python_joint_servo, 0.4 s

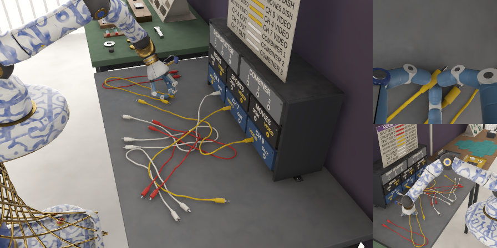R joints -8 64 30 83 102 -60 9, 617 141 826, 34 -43 -84, -41 -87 28, 11, tips 0 -15 132, 10 6 130, -12 7 132. Torso joints 572. Base. Camera 318 -1066 1628, 23 76 -60, 96 -29 -1
arm.servo_j([-0.148, 1.120, 0.523, 1.451, 1.782, -1.047, 0.164])
arm.gripper.move(0.011)
arm.move_thumb(0.000, -0.015, 0.132)
arm.move_index(0.010, 0.006, 0.130)
arm.move_middle(-0.012, 0.007, 0.132)
torso.move(0.572)
base.move(0.000, 0.000, 0.000)

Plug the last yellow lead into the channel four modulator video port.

arm.servo_j([-0.147, 1.114, 0.526, 1.451, 1.790, -1.053, 0.153])
arm.gripper.move(0.000)
arm.move_thumb(0.000, -0.008, 0.128)
arm.move_index(0.007, 0.003, 0.129)
arm.move_middle(-0.005, 0.001, 0.126)
